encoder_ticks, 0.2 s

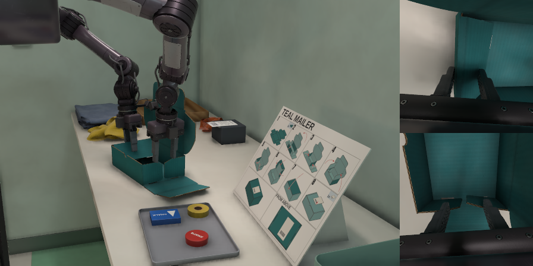R joints 70 33 -113 87 -49 -12 49, 422 -131 82, 0 11 -99, 100 5 1, 57. L joints 59 27 -103 82 -52 -18 137, 408 78 59, 0 -14 -99, -2 -99 14, 39. Torso joints 925. Base. Camera -249 -1268 535, 56 78 -27, 82 -58 1
2839,2424,759,3043,1487,1914,2606,57,2717,2360,881,2980,1457,1842,3612,39,925,0,0,2048

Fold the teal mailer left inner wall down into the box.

2830,2417,755,3024,1492,1920,2599,58,2719,2293,870,2925,1390,1799,3655,38,924,0,0,2048
